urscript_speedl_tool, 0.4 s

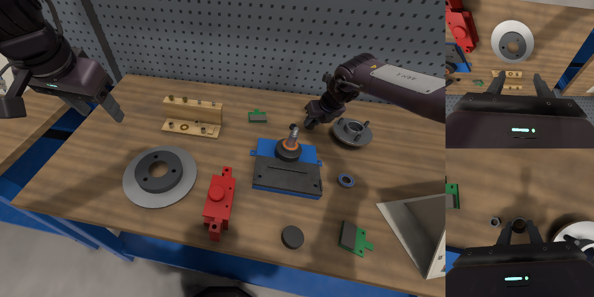R 334 541 572, -3 94 33, 100 0 10, 33. L -235 266 309, 0 96 29, -98 -6 20, 61. Base. Head 0 50. Camera 580, 0 77 63, 100 0 0

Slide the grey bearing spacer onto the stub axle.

speedl(in_tool([0.029, -0.038, -0.198, 0.07, -0.01, -0.21]), a=5) # right
rq_move(201) # right
speedl(in_tool([0.001, -0.001, -0.001, 0.00, 0.00, 0.00]), a=5) # left
rq_move(114) # left
set_base([0.000, 0.000, 0.000])
set_head([0.00, 0.00])
